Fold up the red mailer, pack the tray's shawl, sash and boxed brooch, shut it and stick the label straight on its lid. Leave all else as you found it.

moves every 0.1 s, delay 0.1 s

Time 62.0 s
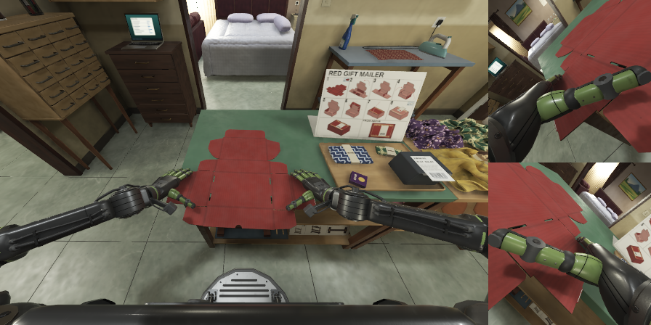C549 R555639328497599515475485596096t622501532i529640600m503650607r482645597l461623584e626571260 L437640329504599514474514405096t622499531i528360601m511350606r481356598l461375583e370575254 E500549

R491478504498502500500i499502498m502499501 L498484512499505500500i498497496m497501501r501499499
R476472500499504500500i498503497m502505494 L492488519501513499500m491496496
R465470496499504500500i498503497m501507492 L487493522502518498500m492495495
R462470494500505500500m500505494 L485494523503518498500i501499498m496496496
R464472494500505499500e478506537 L486493523504517498500
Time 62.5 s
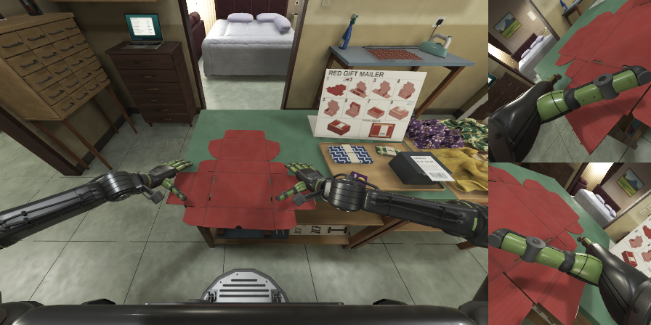C549 R542626328497599514481486597096t622501532i527643597m504652603r482645597l461623584e621573270 L432635338508599514453517413096t622499531i526357597m505348603r482355597l461375583e369570256 E500549

R468475494500505499500 L489494520503516498500m499499499
R471475495500504500500 L490494518503515498500
R470475494500504500500 L489494518503516498500
R470475494500504500500 L489494519503516498500
R479483496500503500500 L494496512502511498500
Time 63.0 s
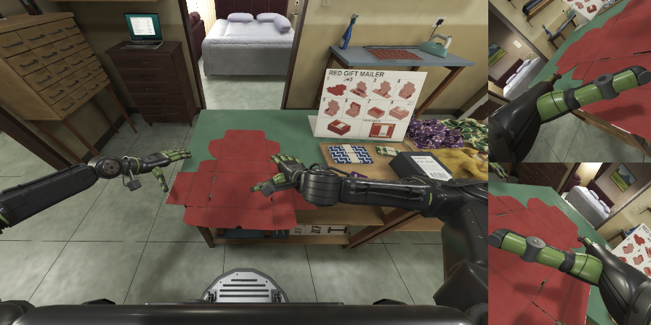C549 R526612325499599514490486598096t622501532i527643597m504653602r482645597l461623584e606575289 L426633350516597516431523431096t622499531i527357596m504347602r482355597l461375583e371570261 E500549

R493493498 L499497503501505499500
hold
hold
L502499499
hold
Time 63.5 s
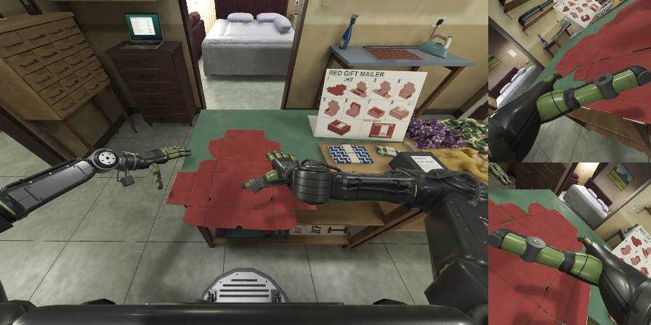C549 R524610324499599514491486599096t622501532i527643597m504653602r482645597l461623584e604575291 L426632351518597516428524435096t622499531i527357596m504347602r482355597l461375583e372571262 E500549

R500500500
R500500501
R501500500
hold
hold
hold
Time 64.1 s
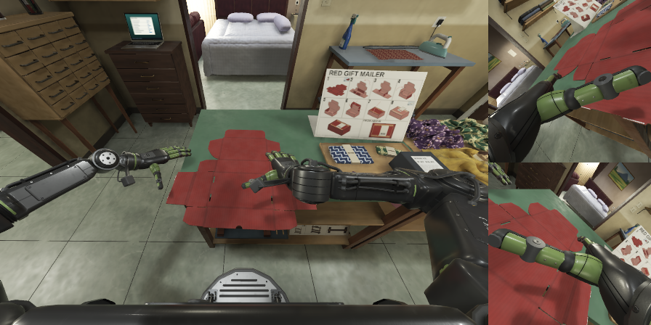C549 R524611325499599514491486599096t622501532i527643597m504653602r482645597l461623584e604575291 L426632351518597516428524434096t622499531i527357596m504347602r482355597l461375583e372571262 E500549

Rt500499502i500500501
Rt493491525i499493508m500496504r501495505l500500501
Rt474483554i498480518m501483514r502467521l503487512
Rt447481569i497471522m502469520r505418513l511445518
Rt421492562i498473518m502466517r507405472l516421492
Rt424503537m501471509r506435451l512435465
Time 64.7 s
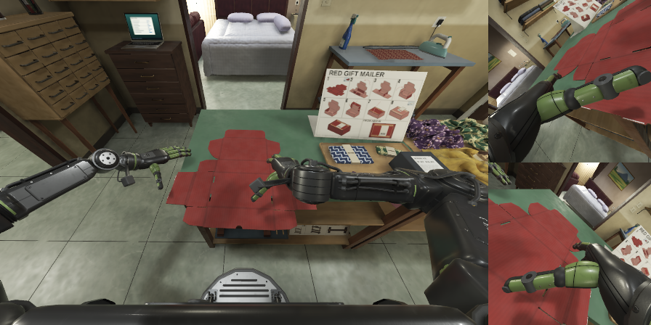C549 R524611325499599514491486599096t570480607i524616620m506623622r487561610l466565602e604575291 L426632351518597516428524434096t622499531i527357596m504347602r482355597l461375583e372571262 E500549

Ri499490504l513474462
Rl504497479
Rt489502501r500499494
Rr500500495l501500496
hold
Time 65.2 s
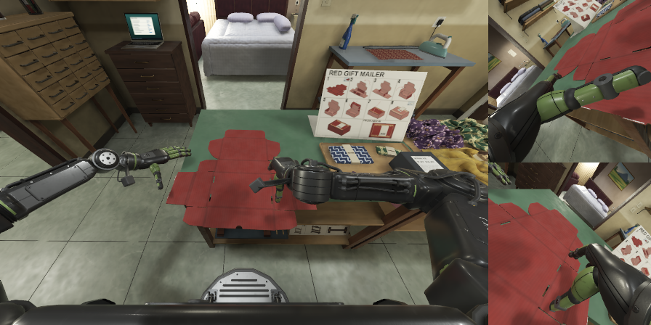C549 R524611325499599514491486599096t517487623i523602626m506607625r490539568l479539561e604575291 L426632351518597516428524434096t622499531i527357596m504347602r482355597l461375583e372571262 E500549

hold
R481504499498501500500 L500500503501506500500
R460508498497503500500e455511529 L499501507501512500500
R451511498496503500500e445511530 L498503509500515499500
R452510498496503499500 L498502509501515499500
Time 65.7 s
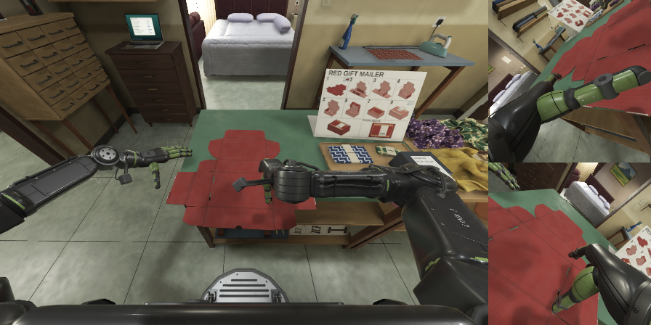C549 R510614324499600510494490599096t515487623i523602626m506607625r490540566l479539560e589579300 L425633353521597513420525446096t622499531i527357596m504347602r482355597l461375583e375575266 E500549

R453510497496503499500 L499501508501514499500
R453509496496503500500 L500500507501514499500
R454510496497503501500 L500501508501514499500
R457511497497503500500e453506505 L501504508500514499500
R474519498498502500500e472507500 L503512505500508500500
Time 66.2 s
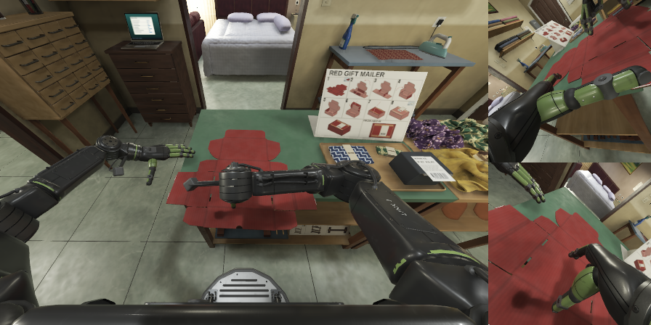C549 R485620323500600502500498600096t515487623i523602626m506607625r490540566l479539560e561584306 L425635358526596509409528469096t622499531i527357596m504347602r482355597l461375583e383580277 E500549

R491525499e493510496 L505520501
R501524499 L505515498
R503516499
R502508499
hold
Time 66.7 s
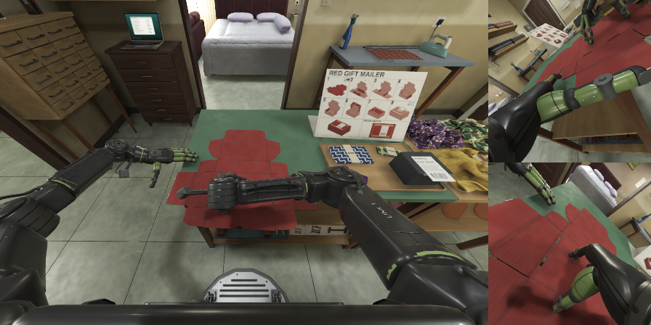C549 R483630323500600502500498600096t515487623i523602626m506607625r490540566l479539560e559588305 L426641358526596508408527471096t622499531i527357596m504347602r482355597l461375583e385583279 E500549

hold
hold
L501499500
hold
R501502498502500500500m501500501
R501502496508500500500
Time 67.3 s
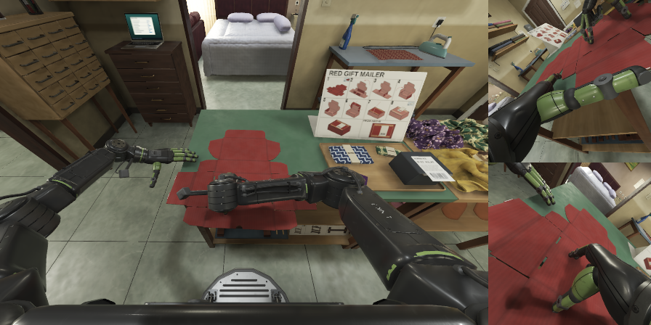C549 R483630323500600504500496600096t515487623i523602626m506606625r490540566l479539560e559589305 L426641358526596508408527471096t622499531i527357596m504347602r482355597l461375583e386583279 E500549

R501502495513500500500t500501501
R501502495514499500500
R501502495514499500500t500502501
R501503495515500500500e494502499 L501499499500501500500
R502503496512500500500e494501500 L508499500500502500500
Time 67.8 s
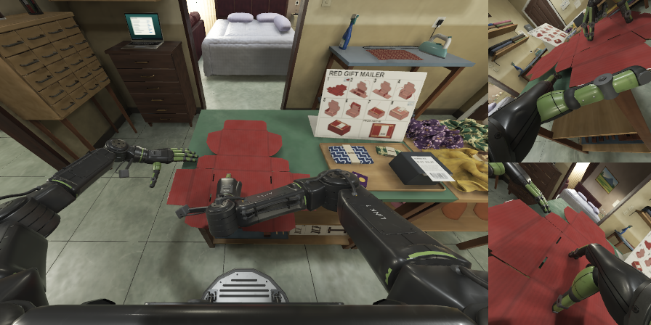C549 R482630322500596529500471596096t515488623i523602626m506607626r490540566l479539560e557590304 L426642358526596508408527471096t622499531i527357596m504347602r482355597l461375583e386583279 E500549

R502502498 L520498503500504501500e507498510
Rt501501501m501498500 L529497504500506503500
L532496505500507503500
L534498506499508502500
L537498509499509501500i500501502
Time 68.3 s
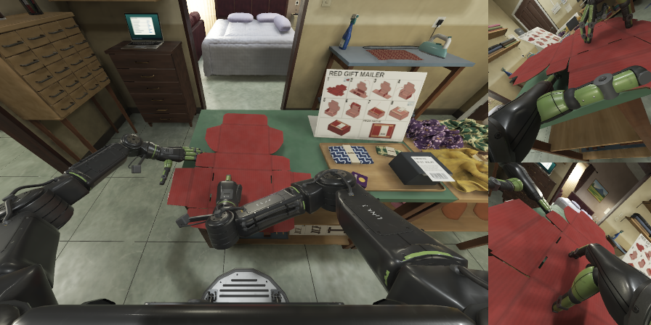C549 R483630322500594534500466594096t515488623i523602626m507608625r490540566l479539560e557590304 L440641361524597505405524481096t622499531i527357597m504347602r482355597l461375583e392583287 E500549

L541499510500509500500i499503505
Rm500497501 L541499511501509500500i499504505
R501501500497500500500 L532498508500507500500i499502503
R501500502491500500500 L517498503i500498498
R501500503486500500500m500496501 L504498500i501497496
